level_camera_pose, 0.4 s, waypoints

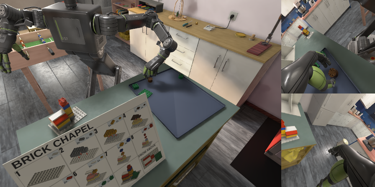R -593 399 629, 0 100 0, -22 0 -98, 96, tips 15 -12 123, 21 106 124, 4 106 125, -13 107 122, -28 104 102. L 70 578 785, 0 100 0, 92 0 40, 42, tips 15 -18 124, 24 -75 125, 6 -75 125, -9 -40 66, -21 -39 60. Base. Camera 626, 1 69 73, 100 -1 0
R352600407500600500478500402096t500500500i500500500m500500500r500500500l500500500 L518644446500600500592500540042t500500500i500500500m500500500r500500500l500500500 B500500500

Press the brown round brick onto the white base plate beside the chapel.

L517644446500600500592500540042r500500499
